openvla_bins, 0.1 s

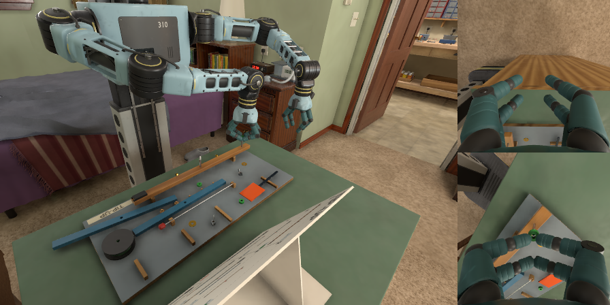R 48 -43 831, -9 84 53, 99 13 -5, 5, tips 19 -11 109, 19 10 109, -19 6 108, -19 -6 108. L 272 -107 931, -3 84 54, 69 41 -60, 33, tips 18 25 131, 19 -25 131, -19 -25 131, -19 25 131. Base. Camera 1274, 3 -84 -54

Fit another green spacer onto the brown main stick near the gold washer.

128 130 129 128 128 128 0 128 128 128 128 128 128 128 128 128 128 128 128 128 128 128 128 128 128 77 128 128 128 128 128 128 128 128 128 128 128 128 128 128 128
